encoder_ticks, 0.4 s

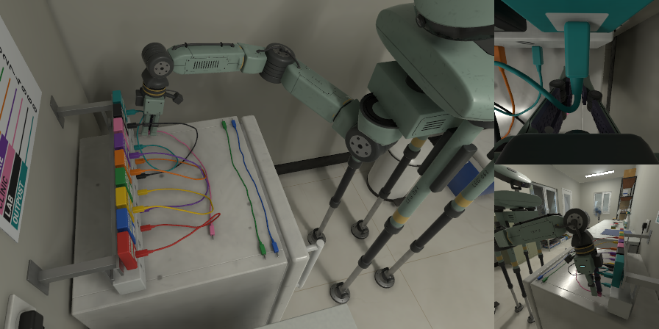R joints 64 98 -79 75 92 -88 12, 828 -264 48, 26 0 -97, 0 -100 0, 11. Torso joints 575. Base. Camera 761 526 821, -20 -59 -78, -96 26 5
2774,3163,1155,2897,3091,1044,2185,11,575,0,0,2048

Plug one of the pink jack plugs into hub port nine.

2742,3162,1152,2848,3085,1043,2168,0,575,0,0,2048
